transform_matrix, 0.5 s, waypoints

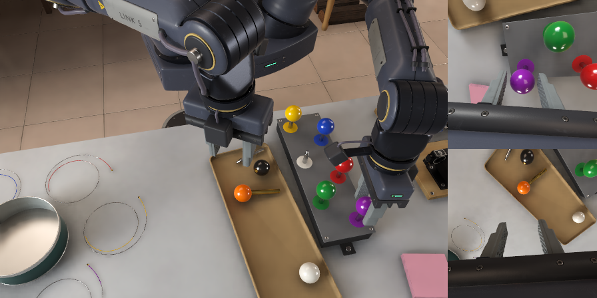R 557 -215 202, -2 6 -100, 70 72 3, 45. L 674 -7 88, 11 -4 -99, -93 36 -11, 45. Camera 870 -350 664, -56 22 -80, 37 93 0
right matrix: -0.716 0.698 -0.016 0.557 0.696 0.715 0.059 -0.215 0.053 0.031 -0.998 0.202; gripper: 0.045
left matrix: -0.362 -0.926 0.106 0.674 -0.932 0.360 -0.035 -0.007 -0.005 -0.112 -0.994 0.088; gripper: 0.045

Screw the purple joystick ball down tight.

right matrix: -0.718 0.695 -0.017 0.557 0.693 0.718 0.063 -0.215 0.056 0.033 -0.998 0.202
left matrix: 0.678 -0.727 0.108 0.675 -0.728 -0.685 -0.035 -0.007 0.099 -0.055 -0.994 0.087
